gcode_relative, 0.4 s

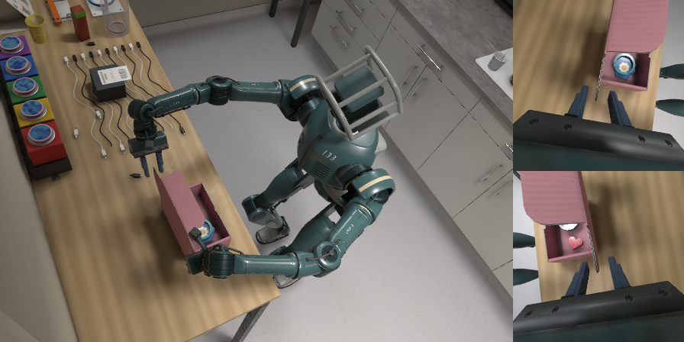R 635 -153 177, 2 49 -87, 100 3 4, 36. L 622 166 179, 5 -50 -86, -100 -1 -5, 36. Base. Camera 871 579 1415, -37 -41 -83, -88 45 17

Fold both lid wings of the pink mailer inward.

T1 G91 G1 X0.2 Y4.8 Z-0.3 A0.0 B1.0 C0.1 S36.0
T2 G91 G1 X-0.6 Y-4.6 Z-0.7 A-0.2 B0.7 C0.2 S36.0
